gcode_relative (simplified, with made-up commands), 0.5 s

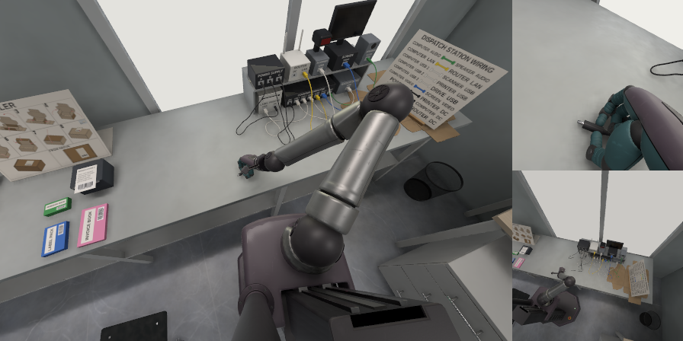R 417 160 -4, -13 28 -95, 90 44 0, 1, tips 18 34 106, 18 57 108, 6 43 68, -10 40 61, -21 40 55. Base. Head -6 61. Camera 7 146 751, 48 -5 -87, -11 -99 0

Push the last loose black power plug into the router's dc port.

G91 G1 X0.9 Y-1.0 Z33.9 A0.0 B0.0 C0.0 S0.0
M100 (thumb) 0.8 4.4 -1.5
M100 (index) 0.9 -4.3 -2.3
M100 (middle) 0.1 1.0 -3.6
M100 (ring) 0.0 1.9 -3.5
M100 (little) -0.3 1.3 -2.8
